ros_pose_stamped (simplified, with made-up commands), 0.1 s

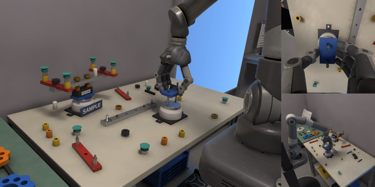R 449 -111 129, 1 0 -100, 100 1 1, 46, tips 0 -36 175, 30 33 178, 0 33 178, -30 33 178. Base. Camera -74 634 428, 64 -68 -34, -71 -70 6
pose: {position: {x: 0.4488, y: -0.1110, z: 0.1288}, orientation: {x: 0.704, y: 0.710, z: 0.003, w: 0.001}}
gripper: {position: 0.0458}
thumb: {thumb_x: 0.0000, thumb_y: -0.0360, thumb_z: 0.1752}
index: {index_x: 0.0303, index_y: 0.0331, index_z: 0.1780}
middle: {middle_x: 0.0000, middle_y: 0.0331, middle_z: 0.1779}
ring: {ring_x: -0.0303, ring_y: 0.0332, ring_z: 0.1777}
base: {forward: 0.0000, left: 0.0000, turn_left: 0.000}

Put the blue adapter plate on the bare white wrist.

pose: {position: {x: 0.4489, y: -0.1110, z: 0.1117}, orientation: {x: 0.705, y: 0.709, z: 0.003, w: 0.003}}
gripper: {position: 0.0310}
thumb: {thumb_x: 0.0000, thumb_y: -0.0134, thumb_z: 0.1688}
index: {index_x: 0.0303, index_y: 0.0207, index_z: 0.1753}
middle: {middle_x: 0.0000, middle_y: 0.0207, middle_z: 0.1753}
ring: {ring_x: -0.0303, ring_y: 0.0216, ring_z: 0.1752}
